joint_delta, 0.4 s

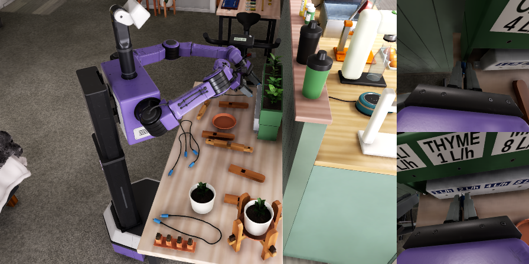R joints 113 5 57 80 45 92 84, 642 -68 82, 61 -40 -68, -55 -84 0, 11. L joints 87 15 86 45 100 47 -41, 763 42 52, 49 -54 -68, -74 -67 0, 11. Torso joints 690. Base. Camera -194 -1201 1086, 32 66 -68, 90 -44 -1

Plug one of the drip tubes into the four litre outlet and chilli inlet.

R579585491707488566576489 L655612391806330466918489 B500500500
